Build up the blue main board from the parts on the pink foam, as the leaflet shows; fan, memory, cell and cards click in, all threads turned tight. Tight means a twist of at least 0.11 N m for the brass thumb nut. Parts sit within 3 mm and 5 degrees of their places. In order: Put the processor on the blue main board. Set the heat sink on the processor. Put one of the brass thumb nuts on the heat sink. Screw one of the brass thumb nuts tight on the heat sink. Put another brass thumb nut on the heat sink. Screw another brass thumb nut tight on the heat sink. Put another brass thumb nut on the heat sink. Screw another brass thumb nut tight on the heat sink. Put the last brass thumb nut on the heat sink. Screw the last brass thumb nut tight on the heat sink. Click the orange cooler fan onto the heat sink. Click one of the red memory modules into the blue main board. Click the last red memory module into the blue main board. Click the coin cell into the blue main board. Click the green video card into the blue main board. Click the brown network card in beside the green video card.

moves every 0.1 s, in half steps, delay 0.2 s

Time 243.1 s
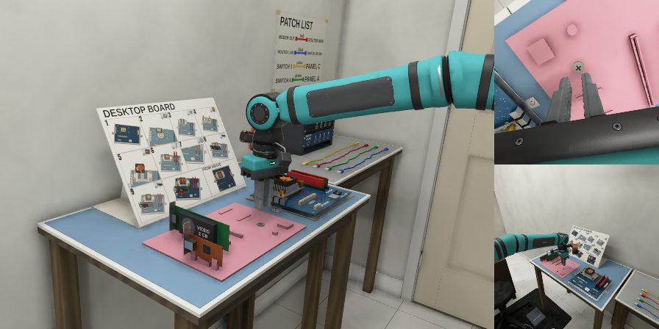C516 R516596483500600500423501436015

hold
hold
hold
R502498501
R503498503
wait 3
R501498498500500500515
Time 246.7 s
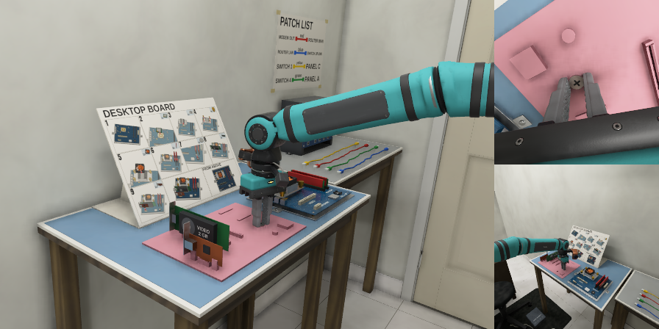C516 R516607483500600500423500436019

R559446558499514502500
R586456587499522502500
R606474607500526500500
R619488621500530500500
R624494625501532498500
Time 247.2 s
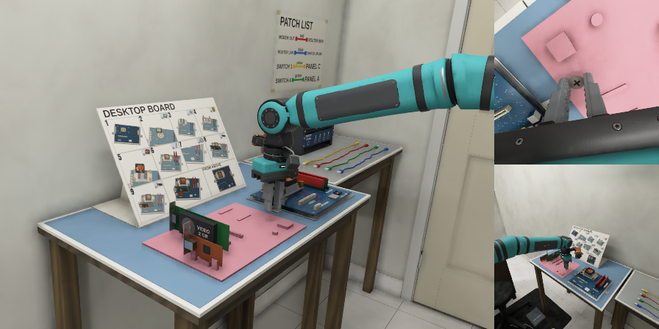C516 R525599492500600499418499443019

R627500627501532498500
R627502626501532498500
R628502625503532499500
R627502625503532499500
R625502625503532499500
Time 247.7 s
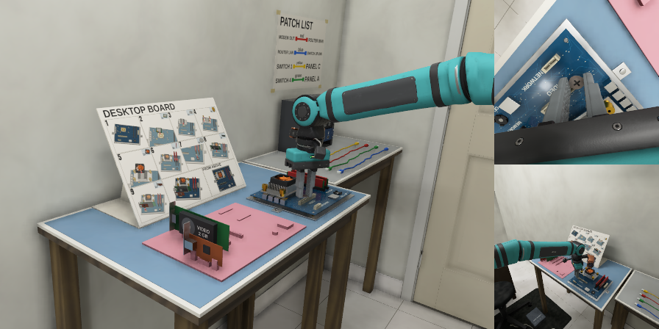C516 R548598515500600499408499460019

R618504616501528498500
R603508603501524498500
R581510580501520498500
R557512555502514499500
R535510534
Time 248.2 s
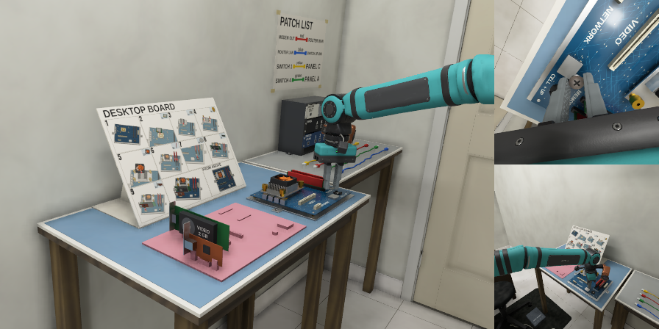C516 R571599539500600499402500480019

R519506517502504500500
hold
hold
hold
hold
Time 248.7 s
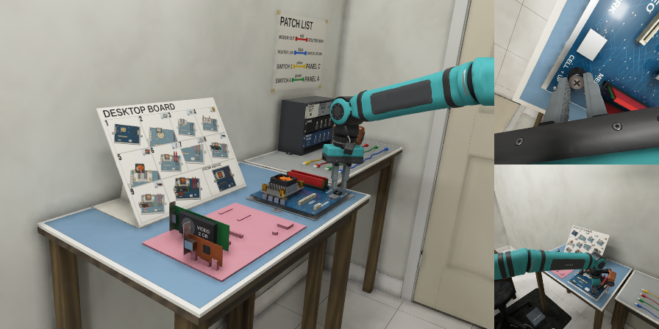C516 R576601544500600500401500484019

hold
hold
R499496496
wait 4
R501498496
R501500496
R498504498
R498506498
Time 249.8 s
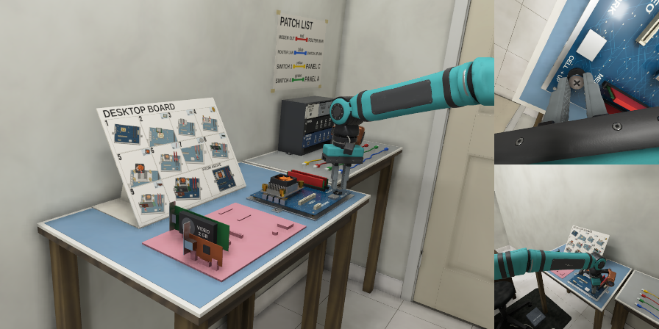C516 R575601543500600500401500483019

R498508498
R500508498
R500508498
R500506498
R500504498
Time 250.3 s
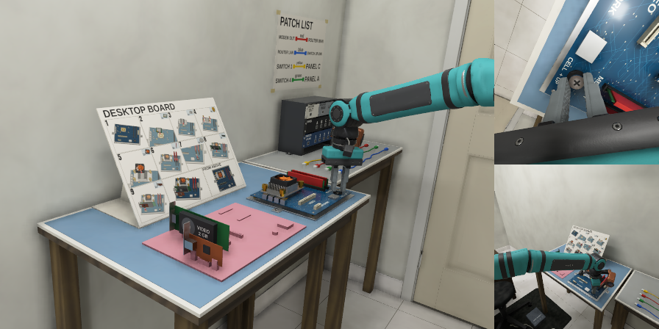C516 R575603543500600500401500483019

hold
hold
hold
R500498498500500500507
hold
hold
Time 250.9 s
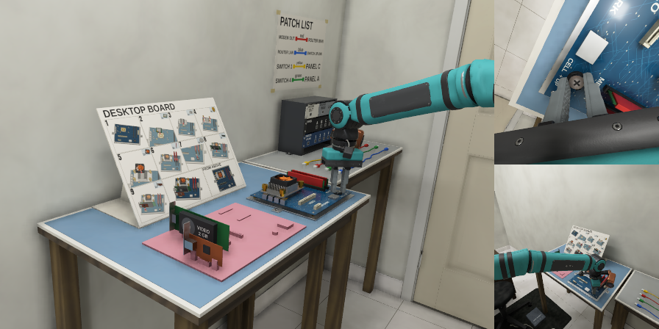C516 R575604543500600500401500484019

hold
R500496498
R500490498
R501484496
R501480496
R501480496
hold
